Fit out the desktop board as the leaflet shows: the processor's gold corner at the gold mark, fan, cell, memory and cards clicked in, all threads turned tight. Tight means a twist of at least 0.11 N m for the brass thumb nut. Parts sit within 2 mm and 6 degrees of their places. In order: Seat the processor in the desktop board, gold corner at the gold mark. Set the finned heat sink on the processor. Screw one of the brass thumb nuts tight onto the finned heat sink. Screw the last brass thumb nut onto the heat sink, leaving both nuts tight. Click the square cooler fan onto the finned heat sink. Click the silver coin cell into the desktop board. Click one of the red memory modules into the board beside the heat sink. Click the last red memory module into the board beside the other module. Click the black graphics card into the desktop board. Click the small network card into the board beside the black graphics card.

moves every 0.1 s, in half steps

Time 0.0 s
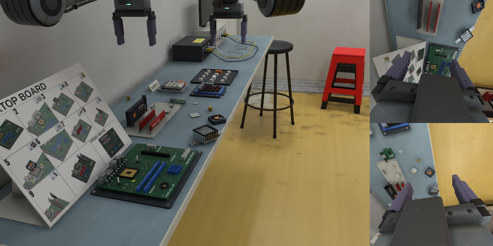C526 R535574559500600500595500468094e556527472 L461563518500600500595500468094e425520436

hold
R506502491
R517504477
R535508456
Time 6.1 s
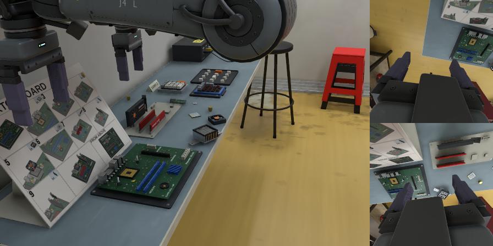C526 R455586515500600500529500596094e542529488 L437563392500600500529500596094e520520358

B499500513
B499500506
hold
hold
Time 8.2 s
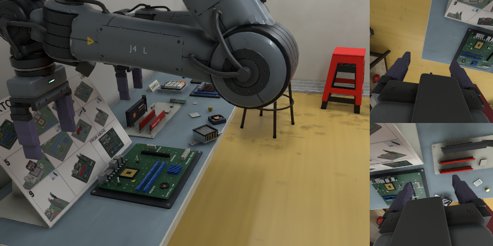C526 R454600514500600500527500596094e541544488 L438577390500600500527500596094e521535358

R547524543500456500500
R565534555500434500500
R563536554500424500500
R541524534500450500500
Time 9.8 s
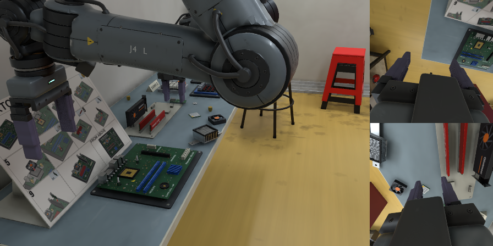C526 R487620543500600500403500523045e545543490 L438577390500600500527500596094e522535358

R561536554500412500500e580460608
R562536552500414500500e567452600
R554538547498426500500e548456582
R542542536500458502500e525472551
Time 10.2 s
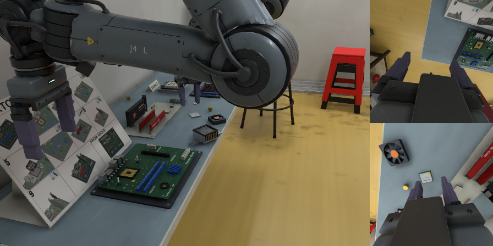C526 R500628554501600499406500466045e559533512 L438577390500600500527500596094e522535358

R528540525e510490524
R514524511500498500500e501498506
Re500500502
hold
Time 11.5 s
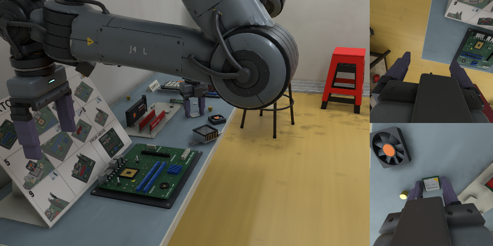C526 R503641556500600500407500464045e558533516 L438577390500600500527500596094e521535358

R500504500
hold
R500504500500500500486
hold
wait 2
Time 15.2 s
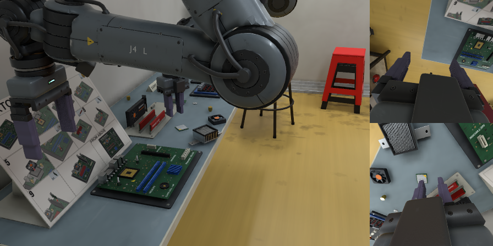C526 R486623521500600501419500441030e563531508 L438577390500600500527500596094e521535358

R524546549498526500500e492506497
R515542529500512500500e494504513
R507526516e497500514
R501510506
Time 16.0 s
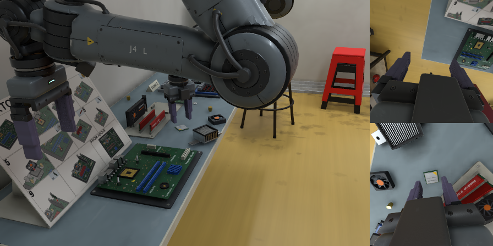C526 R491633530500600500411500455046e562532509 L438577390500600500527500596094e521535358

hold
R500516500
R500532500502498500500
R498536498
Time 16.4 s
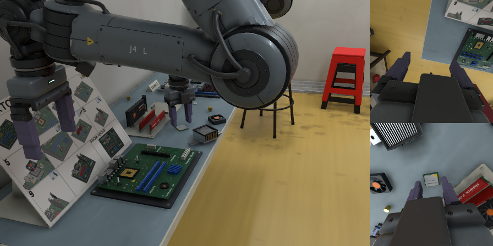C526 R491637530500600501411500454046e561532511 L438577390500600500527500596094e521535358

R500530498
R500520500
R500510502
R500504500
hold
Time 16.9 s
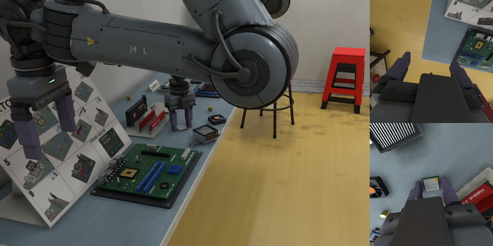C526 R491641530500600500411500454046e559533512 L438577390500600500527500596094e521535358

hold
R500504500500500500485
hold
hold
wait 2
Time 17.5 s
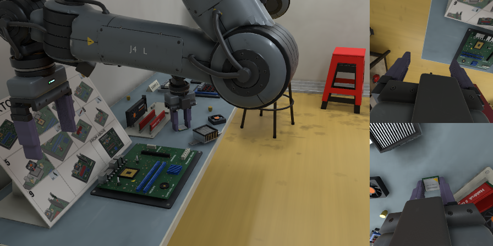C526 R491641530500600500411500454037e559533512 L438577390500600500527500596094e521535358

hold
hold
R500504500502500500493
R500504500502500500504
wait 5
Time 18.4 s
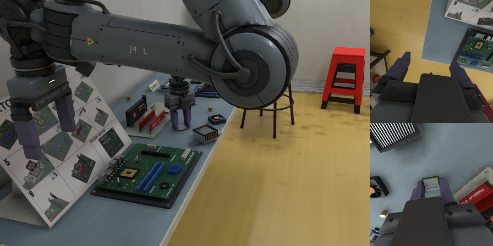C526 R491641530500600501411500454036e560533513 L438577390500600500527500596094e521535358

R500472498e513496486
R499440494
R497422481
R492422466498498500500
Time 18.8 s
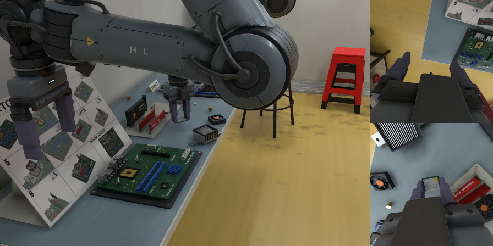C526 R490630528499600501411500454036e563531509 L438577390500600500527500596094e521535358

R483436438498484500500
R476452410500470500500e509490496
R469470395500466500500e500494520
R460486387500468500500e482506541
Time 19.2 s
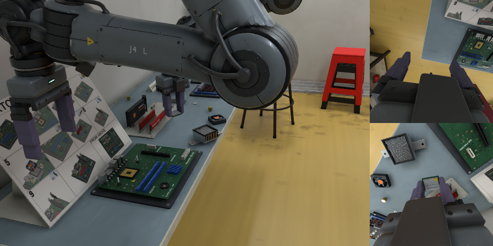C526 R485619511500600501421500439036e566529508 L438577390500600500527500596094e521535358

R453494390500470500500e460518550
R449496389498470500500e439530542
R443498392498468500500e422540526
R440502393498464500500e413546506
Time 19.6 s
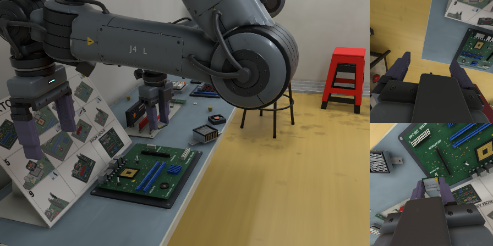C526 R474618487500600501438501422036e553536518 L438577390500600500527500596094e521535358

R440504393498458500500e408546489
R442508396498456500500e407544477
R446520407498466500500e410536471
R454532420498478500500e417526475
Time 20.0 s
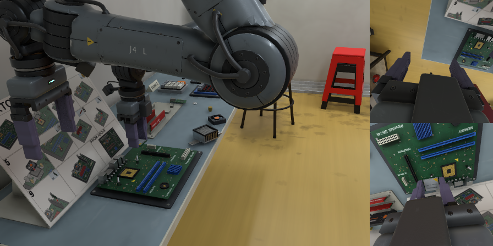C526 R462621465500600500463501407036e532545514 L438577390500600500527500596094e521535357

R466546441498488500500e428516483
R477556461e443510491
R489550482e464504497
R497536493e480502500
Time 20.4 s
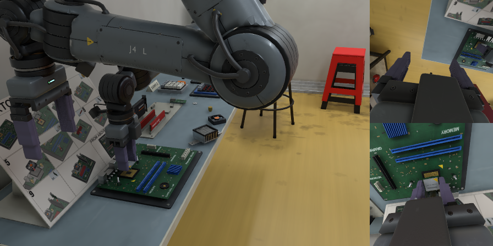C526 R456631455501600500468500405036e519548511 L438577390500600500527500596094e521535357

R500520498e491500502
R500506500e498500502
Re502500502
hold
hold
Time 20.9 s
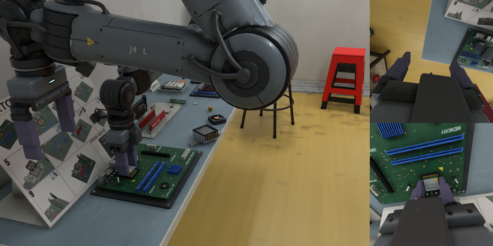C526 R456634455500600500468500405036e518548512 L438577390500600500527500596094e521535358

hold
hold
R500506502502500500500
R500512502502500500510
R500510500500500500509
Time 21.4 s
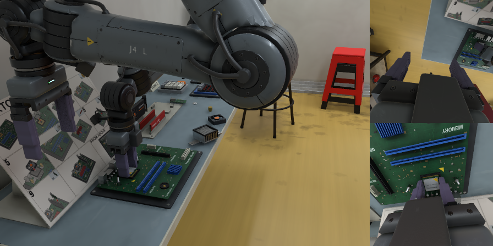C526 R456635455500600500468501405036e517548512 L438577390500600500527500596094e521535358

hold
hold
hold
hold
hold
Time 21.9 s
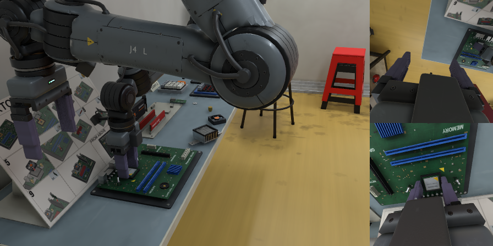C526 R456635455500600500468500405045e517548512 L438577390500600500527500596094e521535358

hold
R506474503
R512448510
R529444528
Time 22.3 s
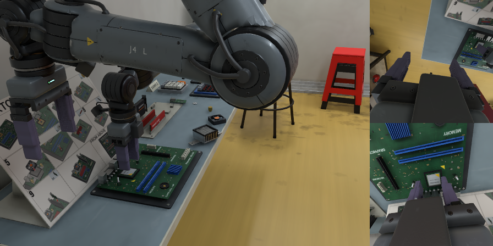C526 R458628457500600500468500405045e520547513 L438577390500600500527500596094e521535358

R547454545500502500500
R564468563500516500500
R576480573500528498527
R581490578500532498500e591452549
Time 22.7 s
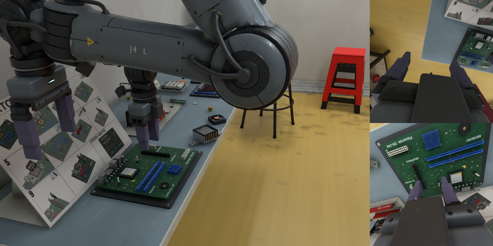C526 R472622471501600500455500411045e537542521 L438577390500600500527500596094e521535358

R583496578500532500500e584444554
R581500580500532500500e575440555
R581500580500532500500e571436548
R581500578500530500500e565430543
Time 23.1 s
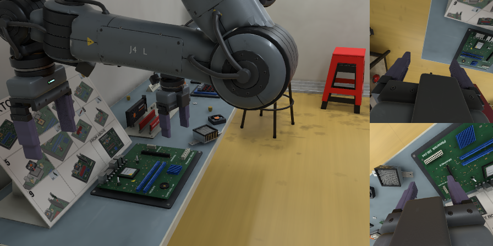C526 R490621488501600499435500424072e555528532 L438577390500600500527500596094e521535358

R581500578502528498500e558428541
R579500578502526498500
R574504573500524500500
R557514555500514500500
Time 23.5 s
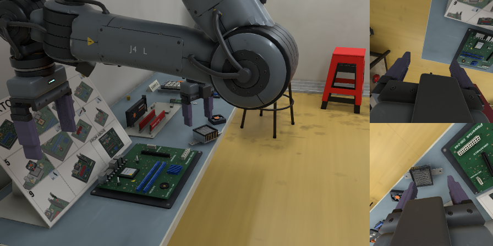C526 R506622503501600499422500437072e566512541 L438577390500600500527500596094e521535358

R538524536
R517518515500502500500
hold
hold
R500500500
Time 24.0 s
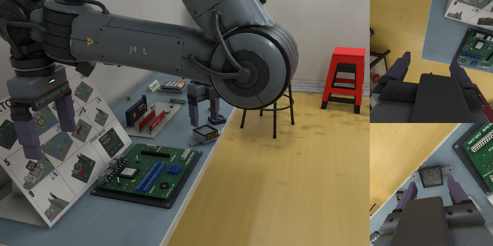C526 R511625508501600499421500439072e566509544 L438577390500600500527500596094e521535358

hold
hold
R500520498502498500500
R500542498
R498546498e496528477
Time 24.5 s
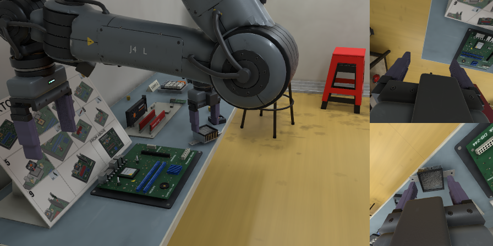C526 R511631508501600500421501438072e566512542 L438577390500600500527500596094e521535358

R500540500
R502528500
R500516500
hold
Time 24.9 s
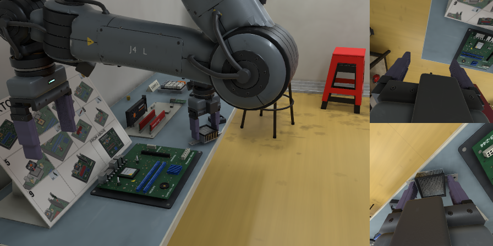C526 R511636508501600500421501438072e565516539 L438577390500600500527500596094e521535358

hold
R500500500500500502478
hold
hold
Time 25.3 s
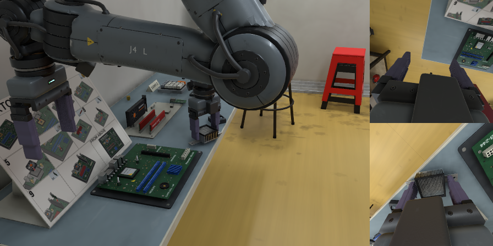C526 R511636508500600500421500438072e565516539 L438577390500600500527500596094e521535358

hold
hold
hold
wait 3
R500500500500500498490
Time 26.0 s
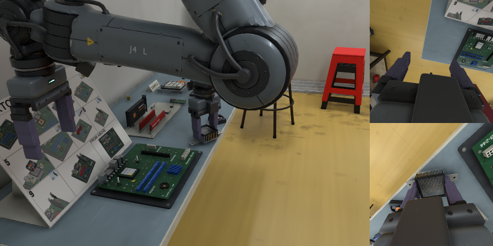C526 R511636508500600500421500438057e565516539 L438577390500600500527500596094e521535358

hold
R500500500500500500500
hold
hold
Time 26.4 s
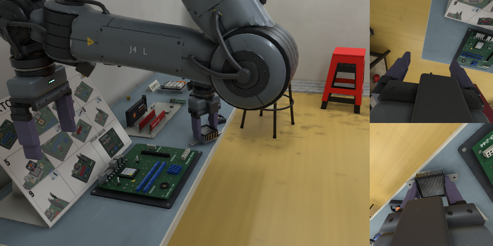C526 R511636508500600500421500438057e565516539 L438577390500600500527500596094e521535358

hold
hold
R498468498
R493436493
R483424485
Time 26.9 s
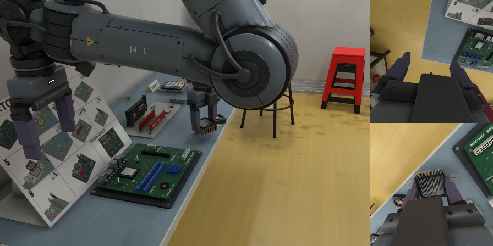C526 R510627507500600500421501438057e566512542 L438577390500600500527500596094e521535358

R469426472e508488501
R453434457500492500500e501512486
R441446442500484500500e489536473
R428460430500476500500e475560457
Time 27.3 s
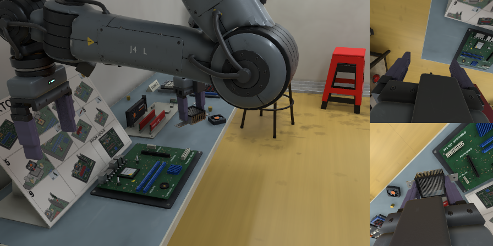C526 R499614496500600501427501432057e566514540 L438577390500600500527500596094e521535358

R419468422500470500500
R414474417498466500500
R414478417498466500500
R414480417500468500500
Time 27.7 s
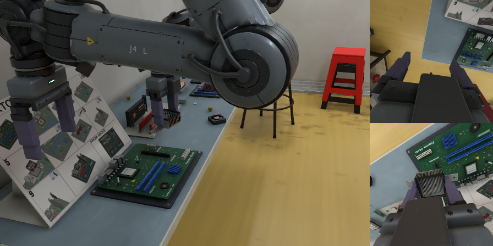C526 R480608478501600500446501416057e556532523 L438577390500600500527500596094e521535357

R413482419500468502500
R417492422498468502500
R424506425498468500500
R436528437500480500500
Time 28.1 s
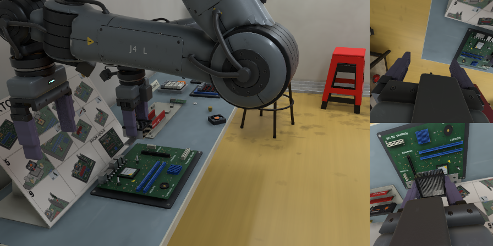C526 R462608461500600500468500405057e539544507 L438577390500600500527500596094e521535357

R448548452
R467564471
R483568483
R495556495
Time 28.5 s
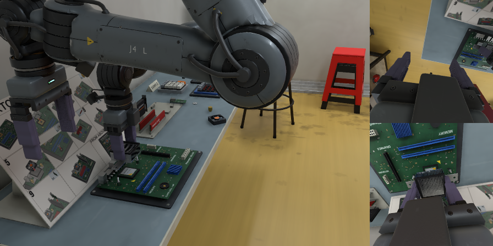C526 R456622455500600500469500405057e522547510 L438577390500600500527500596094e521535358

R500540500
R502520502
hold
hold
hold
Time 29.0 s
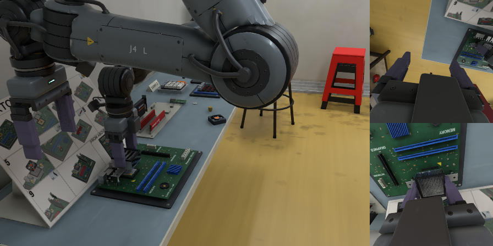C526 R456626455500600500468500405057e518547512 L438577390500600500527500596094e521535358

hold
R500504500500498500500
R502510500
R500514500
R500516500e498502500
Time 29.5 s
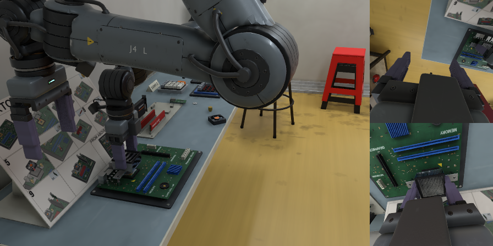C526 R456628455500600500469500405057e517547513 L438577390500600500527500596094e521535358

R500516500
R500514500
R500508500
R500502500
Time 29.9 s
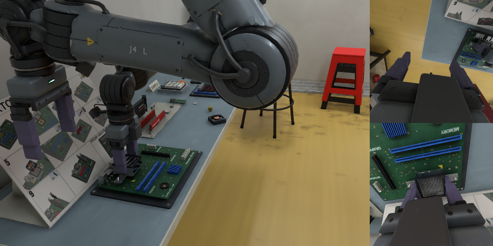C526 R456631455500600500469500405057e516547513 L438577390500600500527500596094e521535358

hold
hold
R500502500500500500510
R500502500500500500509
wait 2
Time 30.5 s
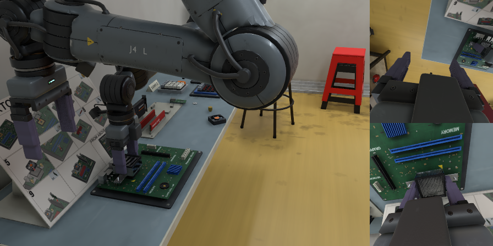C526 R456631455500600500469500405067e516547514 L438577390500600500527500596094e521535358

hold
hold
R500484500
R500454498
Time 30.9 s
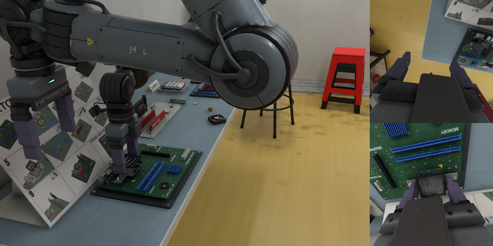C526 R456628455500600500469500405066e517547513 L438577390500600500527500596094e521535358

R506436509
R519436530
R532448557500502498462
R543468577500504498500
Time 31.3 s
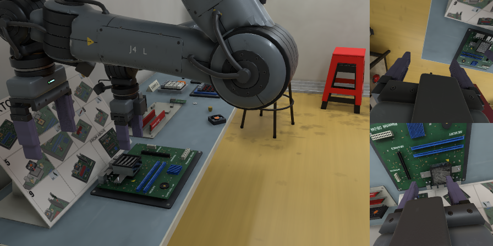C526 R461615464500600500468500405066e530546511 L438577390500600500527500596094e521535358

R550488591500506500500
R557502600500506500500
R558510604500506500500
R558514604502508500500e567454545
